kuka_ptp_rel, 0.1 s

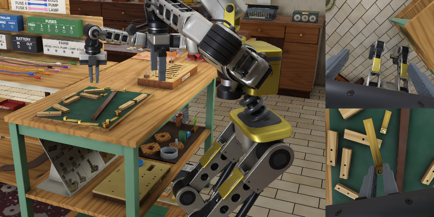R joints 76 53 -62 80 -104 106 121, 505 -371 869, 0 -5 -100, -99 15 -1, 13. L joints 125 45 -89 113 124 -103 72, 333 160 1040, 0 0 -100, 0 -100 0, 110. Torso joints 290. Base. Camera 571 1342 1371, -20 -92 -35, -98 21 1

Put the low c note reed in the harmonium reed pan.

R: PTP_REL {A1 -2.05, A2 6.13, A3 1.00, A4 6.31, A5 2.01, A6 -1.30, A7 -3.76}
R: GRIP(0.0)
